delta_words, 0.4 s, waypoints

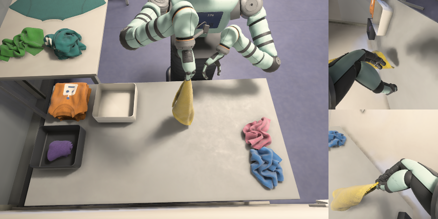R 69 614 419, 0 100 3, 11 3 -99, 0, tips 12 35 105, 19 42 105, 5 38 104. L 216 845 582, 16 82 -55, 96 0 27, 52, tips 13 -7 104, 18 -71 105, 4 -72 105. Base. Camera 1797, -3 91 42, 100 3 0

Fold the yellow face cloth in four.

R left 6 down 1 away 8 tipaway 0t503521491i497485493m499496498 L right 5 up 1 away 1 tipaway 1 ccw 1 close 1t500500500i500501500m500500500 B500500500
